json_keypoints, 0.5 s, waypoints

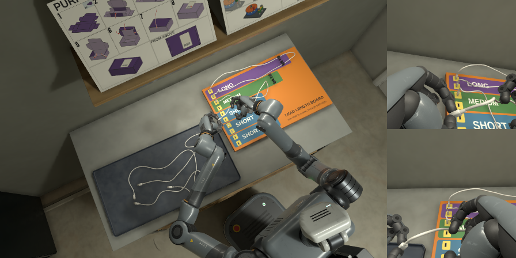R 588 -180 159, 15 59 -79, 87 -46 -17, 13, tips 17 26 107, 26 67 109, 6 44 75, -13 40 67. L 608 -103 141, -12 -72 -68, -99 1 17, 0, tips 17 -36 107, 24 -53 109, 6 -44 64, -13 -42 57. Base. Camera 286 218 1508, 25 -14 -96, -63 -77 -5
{"right": {"points": [569.3, -250.4, 254.0, 573.2, -172.2, 161.6, 602.2, -187.4, 155.9], "thumb": [17.1, 25.8, 107.4], "index": [25.8, 67.1, 108.6], "middle": [5.6, 43.8, 74.7], "ring": [-13.1, 40.1, 66.6]}, "left": {"points": [622.5, -16.0, 222.2, 597.8, -102.8, 142.5, 617.5, -103.1, 139.2], "thumb": [16.9, -36.0, 107.1], "index": [24.4, -52.6, 109.1], "middle": [5.6, -44.2, 64.1], "ring": [-13.5, -42.2, 56.9]}, "base": [0.0, 0.0, 0.000]}

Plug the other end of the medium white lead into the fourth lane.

{"right": {"points": [575.5, -231.3, 251.1, 580.8, -151.7, 159.9, 609.2, -167.5, 153.8], "thumb": [17.1, 25.6, 107.4], "index": [25.6, 67.2, 108.5], "middle": [5.6, 43.6, 74.2], "ring": [-13.3, 40.1, 66.1]}, "left": {"points": [622.4, -16.5, 221.7, 597.8, -103.2, 141.9, 617.5, -103.5, 138.6], "thumb": [19.1, -46.7, 102.0], "index": [23.5, -42.3, 102.1], "middle": [5.6, -44.2, 64.7], "ring": [-13.3, -41.9, 57.0]}}
